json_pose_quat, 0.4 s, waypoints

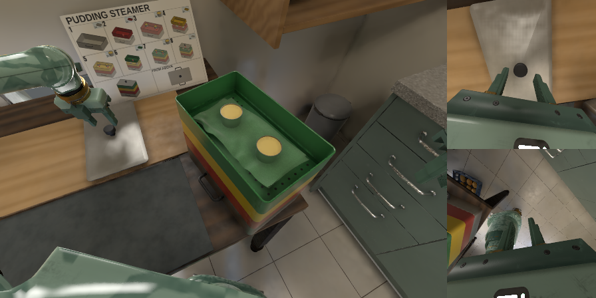R 397 -320 985, -1 0 -100, -1 -100 0, 28. L 490 459 858, 16 5 -99, 25 -97 -1, 52. Base. Head 12 55. Camera 159 15 1308, 56 12 -82, 21 -98 0
{"right": {"position": [0.397, -0.320, 0.985], "rotation": [0.001, -1.000, 0.006, 0.004], "gripper": 0.028}, "left": {"position": [0.490, 0.459, 0.858], "rotation": [0.013, -0.989, -0.126, -0.082], "gripper": 0.052}, "base": [0.000, 0.000, 0.000], "head": [0.212, 0.959]}

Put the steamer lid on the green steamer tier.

{"left": {"position": [0.491, 0.461, 0.815], "rotation": [0.013, -0.988, -0.127, -0.082]}, "head": [0.214, 0.958]}
